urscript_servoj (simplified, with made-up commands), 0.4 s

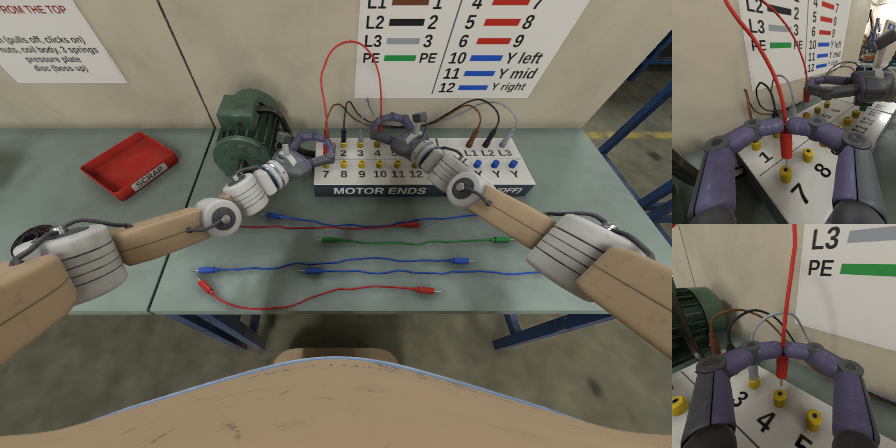R joints 48 14 -60 46 9 16 139, 683 -111 136, 84 55 -2, 55 -84 1, 1, tips 0 -10 130, 0 7 131. L joints 48 19 -80 67 20 3 146, 603 21 138, 75 -67 -3, -67 -75 1, 1, tips 0 10 130, 0 -8 131. Torso joints 509. Base. Head 0 57. Camera 92 0 565, 54 0 -84, 0 -100 0
right: servoj([0.8415, 0.2487, -1.0559, 0.7948, 0.1494, 0.2749, 2.4201])
right: rq_move(253)
right: set_thumb([0.000, -0.010, 0.130])
right: set_index([0.000, 0.007, 0.131])
left: servoj([0.8436, 0.3278, -1.3947, 1.1646, 0.3431, 0.0549, 2.5564])
left: rq_move(252)
left: set_thumb([0.000, 0.010, 0.130])
left: set_index([0.000, -0.008, 0.131])
set_torso([0.509])
set_base([0.000, 0.000, 0.0000])
set_head([-0.0008, 0.9986])

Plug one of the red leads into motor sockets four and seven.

right: servoj([0.8306, 0.2597, -1.0533, 0.8248, 0.1502, 0.2487, 2.4205])
right: rq_move(255)
right: set_thumb([0.000, -0.002, 0.125])
right: set_index([0.000, -0.005, 0.124])
left: servoj([0.8468, 0.3120, -1.3952, 1.1326, 0.3486, 0.0732, 2.5448])
left: rq_move(255)
left: set_thumb([0.000, 0.004, 0.127])
left: set_index([0.000, 0.004, 0.125])
set_base([0.000, 0.000, -0.0001])
